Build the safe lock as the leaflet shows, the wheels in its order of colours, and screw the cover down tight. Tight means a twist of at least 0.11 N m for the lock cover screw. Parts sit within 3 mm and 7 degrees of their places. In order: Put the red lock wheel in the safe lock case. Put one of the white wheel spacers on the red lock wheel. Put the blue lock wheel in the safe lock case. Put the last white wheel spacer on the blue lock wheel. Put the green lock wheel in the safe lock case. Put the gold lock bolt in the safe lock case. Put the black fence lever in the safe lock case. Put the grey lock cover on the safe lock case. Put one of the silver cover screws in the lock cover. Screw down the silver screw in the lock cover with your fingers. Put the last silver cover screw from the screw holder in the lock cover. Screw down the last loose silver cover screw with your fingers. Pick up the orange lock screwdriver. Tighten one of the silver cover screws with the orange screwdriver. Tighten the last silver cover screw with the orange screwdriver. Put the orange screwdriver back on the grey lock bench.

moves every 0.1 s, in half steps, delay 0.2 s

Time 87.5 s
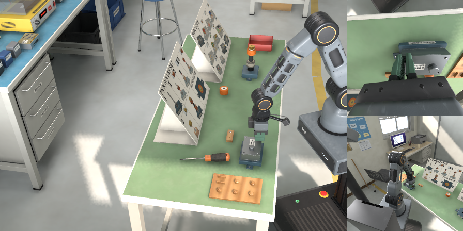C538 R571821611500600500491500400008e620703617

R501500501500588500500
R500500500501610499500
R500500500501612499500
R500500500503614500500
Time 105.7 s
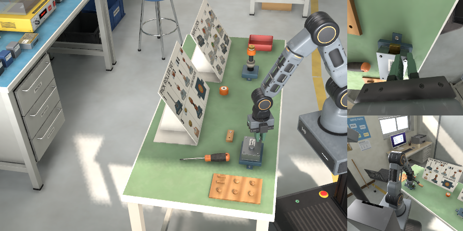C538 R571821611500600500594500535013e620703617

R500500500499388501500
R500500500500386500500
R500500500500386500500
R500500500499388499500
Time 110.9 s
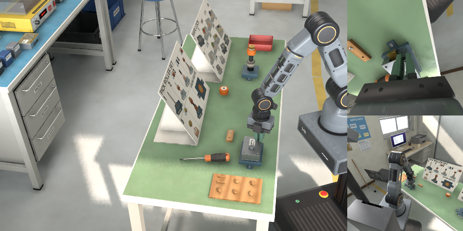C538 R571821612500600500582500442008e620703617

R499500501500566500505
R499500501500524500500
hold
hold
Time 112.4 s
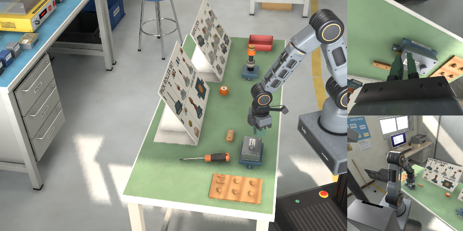C538 R570815612500600500535500406013e624701618

R452500543500416500500
R449500546499414499500
R448500547499416499500
R448500547499414501500
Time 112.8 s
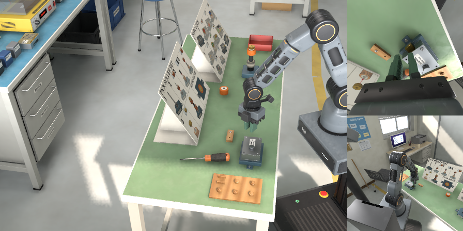C538 R561814620500600500577500436017e620703621

R449504546499414501500
R456512541500418500500
R463522534500422500500
R473538524499452501500
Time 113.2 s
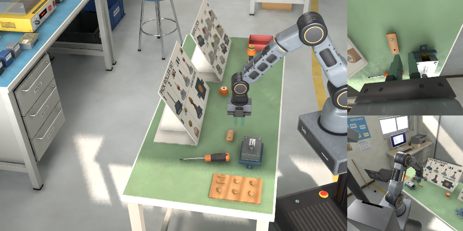C538 R551814630500600499600500493017e612707625

R482552516500482503500
R491550510
R497536503
R500520500500500500500
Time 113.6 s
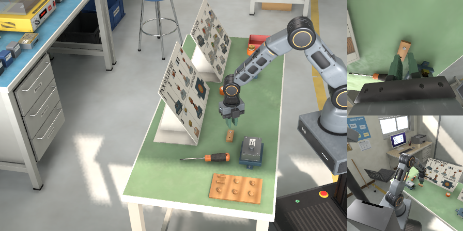C538 R544822636500600499595500530017e604713628

hold
hold
hold
hold
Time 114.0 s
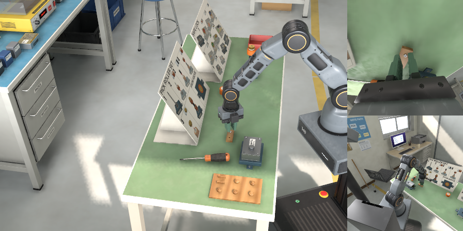C538 R544827637500600500595500530017e601715628

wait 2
R500512500
R501524501500502500500
R501526501
R501520501
R500512500
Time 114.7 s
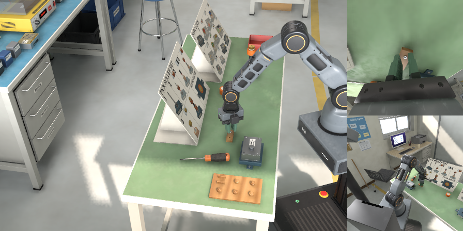C538 R544829637500600500596500529017e600716629

hold
R500504500500500500483
hold
hold
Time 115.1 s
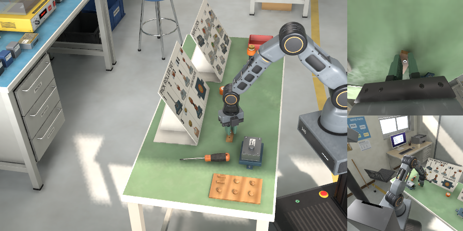C538 R544832637500600500596500529016e598718629

hold
hold
hold
hold
hold
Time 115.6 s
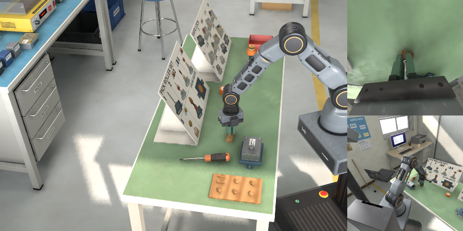C538 R544832637499600500596501529008e598718629

R501492501
R501478501
R500460500
R500448497
R501430490
R502420483501494499500
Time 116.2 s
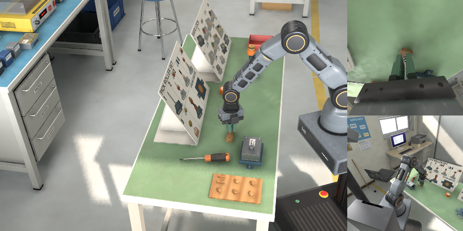C538 R544827637500600500596500529008e601715629

R505436472501464499500
R507468463499430499500
R509488452499412499500
R512494446499412499500
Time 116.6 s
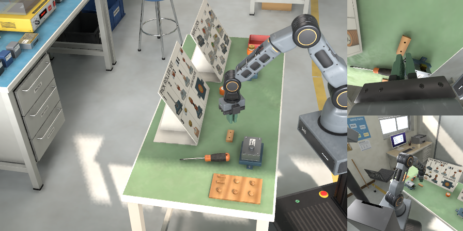C538 R545813633500600500592500539008e609709626

R513498441500410500500
R510500442497410500500
R512500440497410500500
R512500440499410499500
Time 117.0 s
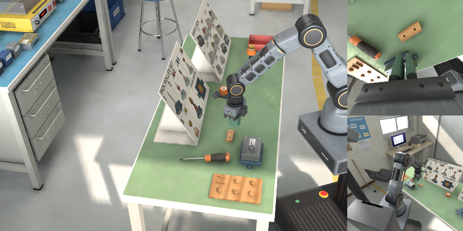C538 R547811622500600501549499587008e612707621

R512500440500410500500
R512500440500410500500
R512502443497412500500
R511504444499412499500
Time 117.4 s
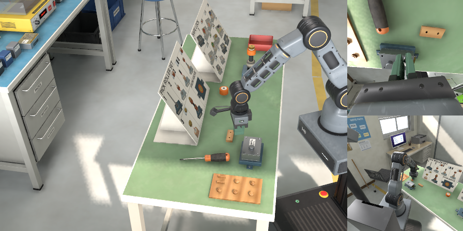C538 R549811609500600500484500599008e613706617

R509508452499418499500
R507514460499428499500
R505524472499456501500
R504530481499484501500
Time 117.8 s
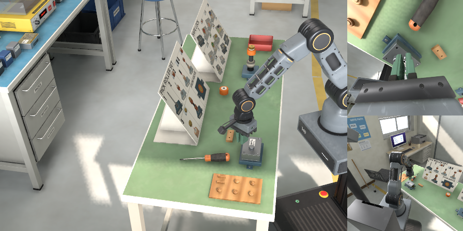C538 R552812597500600500428500569008e613707612

R502520491
hold
hold
hold
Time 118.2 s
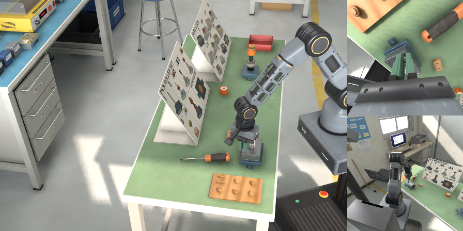C538 R553817593500600500415500553008e611709609

R500500500
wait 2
R500508500
R500514497
R500516497
R500512500
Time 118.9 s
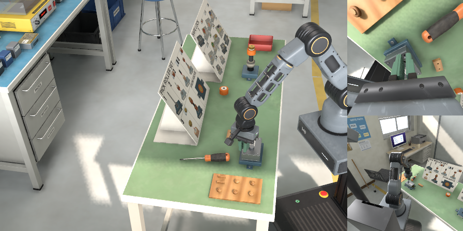C538 R553817593500600500416500554008e611709609

R501512501
R500510500
R500506500
hold
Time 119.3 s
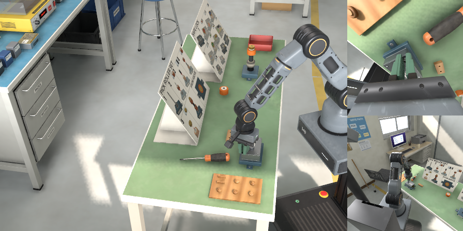C538 R553820592500600500416500554008e609710609

hold
R499504501501544499500
R499504501501590499500
R499504501501608501500
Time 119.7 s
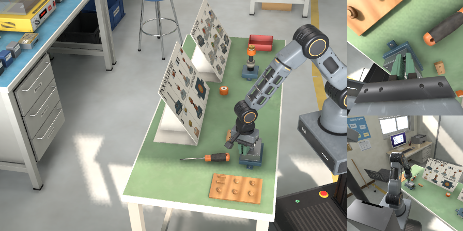C538 R553821592500600500423500564008e609710609

R499504501501610501500
R500504500501610501500
R500504500500612500500
R500504500500612500500
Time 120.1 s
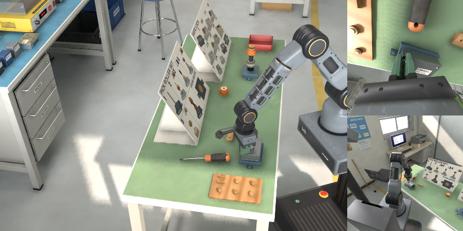C538 R552821592500600500481500598008e609710609

R500504500500612500500
R500504500500612500500
R500504500500610500500
R499504499503612500500
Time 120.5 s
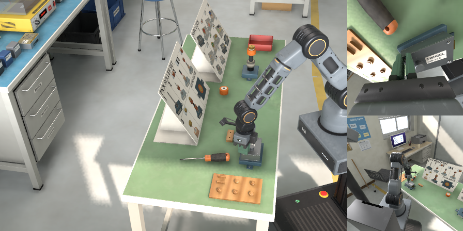C538 R553821593500600500558500581008e609710609

R499504499503612500500
R499504499501610501500
R499504499500612503500
R499504499500610503500
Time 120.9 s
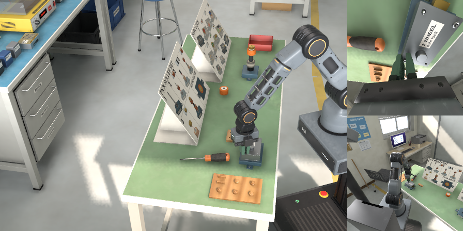C538 R553821593501600501599499514008e609710609

R499504499500612500500
R497504497500610500500
R497504497501604501515
R496504499501568501505
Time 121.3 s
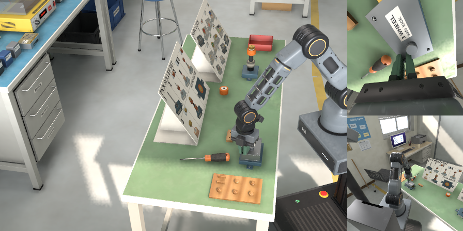C538 R553821593501600500579499438008e609710609

hold
hold
R500500500
hold
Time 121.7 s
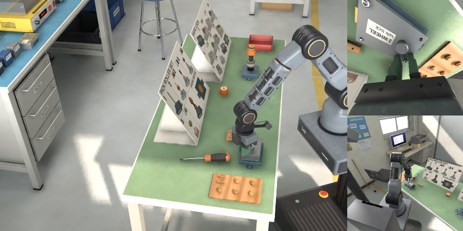C538 R552822592500600500549500413014e608711608

hold
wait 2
R498500496500454500500
R497500494499408499500
R498500496499390499500
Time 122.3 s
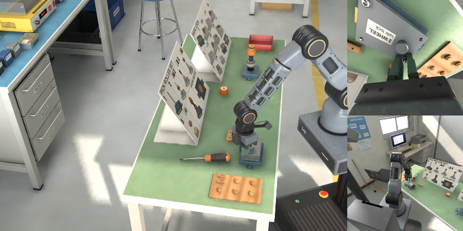C538 R552821592500600500549500413013e608711608

R501500501497388500500
R503500503497388500500
R503500503500386500500
R500500503500386500500
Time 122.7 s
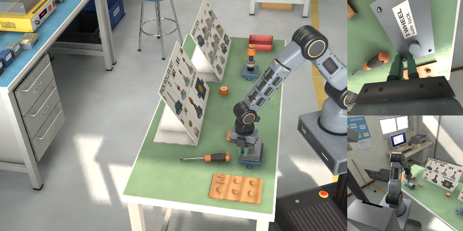C538 R552821592500600500595500468013e608711608

R500500503499388499500
R497500503499386499500
R497500503499386499500
R496500502499388499500
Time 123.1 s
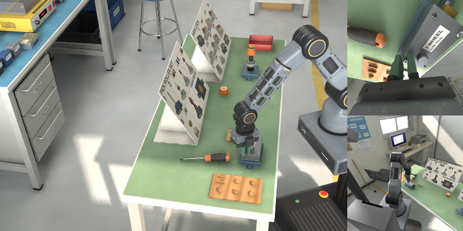C538 R552821593500600500581500558013e608711609

R496500499500388500500
R497500497500386500500
R498500496499386499500
R500500497499386499500
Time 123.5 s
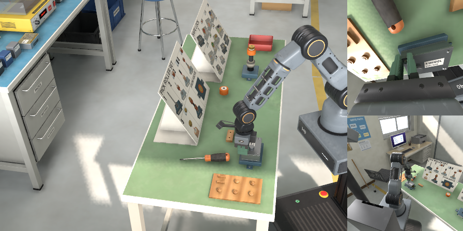C538 R552821593500600500522500598013e608711609

R501500499497388500500
R504500498497388500500
R504500498500388500500
R503500500500386500500
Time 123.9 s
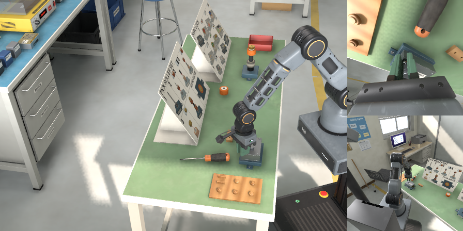C538 R552821592500600500442500581013e608711608

R501500501500386500500
R502500504499386499500
R502500504499388499500
R500500503499388499500
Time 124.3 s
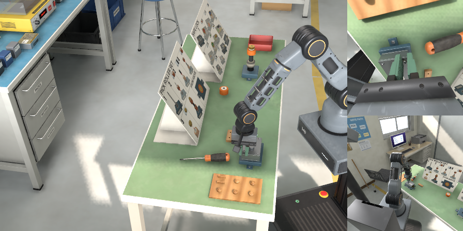C538 R552821592500600500401500512013e608711608

R499500501500388500500
R496500502500386500500
R497500500497388500500
R500500500499386499500
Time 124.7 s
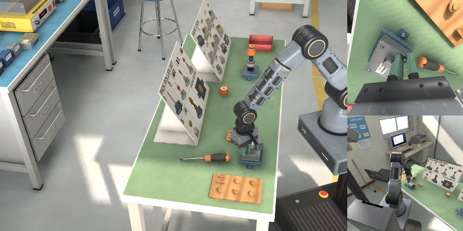C538 R552821593500600500424500435013e608711608

R504498498499394499487
R504498498500434500500
R501500501500476500500
R500500500500496500500
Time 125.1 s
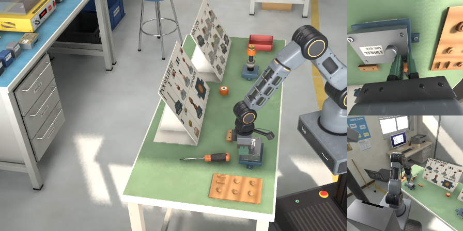C538 R552821592501600500496500400013e608711608

hold
R500500500
R500500500500508500500
R500500500500546500500
